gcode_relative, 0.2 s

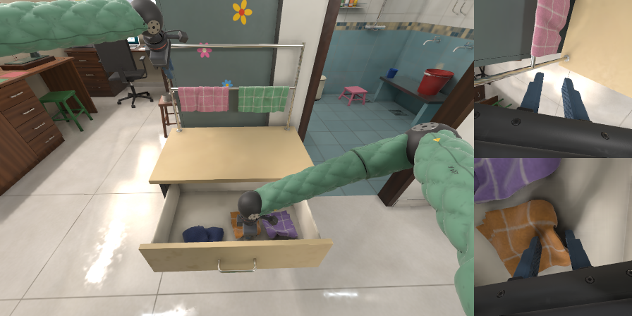R 558 -41 646, 14 1 -99, -99 -3 -14, 36. L 925 258 1149, 56 2 -83, -83 -2 -56, 28. Base. Head 0 39. Camera 149 2 1362, 77 0 -64, 0 -100 0

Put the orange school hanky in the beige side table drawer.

T1 G91 G1 X-4.7 Y-0.1 Z0.6 A0.0 B2.7 C0.0 S47.6
